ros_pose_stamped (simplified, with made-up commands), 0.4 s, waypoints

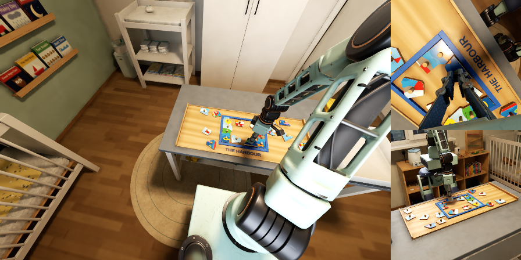R 433 -82 49, 0 1 -100, -92 39 0, 10. Base. Camera -11 149 727, 54 11 -83, 20 -98 0
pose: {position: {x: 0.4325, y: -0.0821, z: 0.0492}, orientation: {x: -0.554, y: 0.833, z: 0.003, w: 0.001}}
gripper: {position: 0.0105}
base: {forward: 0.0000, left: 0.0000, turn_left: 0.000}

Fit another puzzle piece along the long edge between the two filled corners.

pose: {position: {x: 0.4316, y: -0.0823, z: 0.0443}, orientation: {x: -0.558, y: 0.830, z: 0.003, w: 0.001}}
gripper: {position: 0.0000}
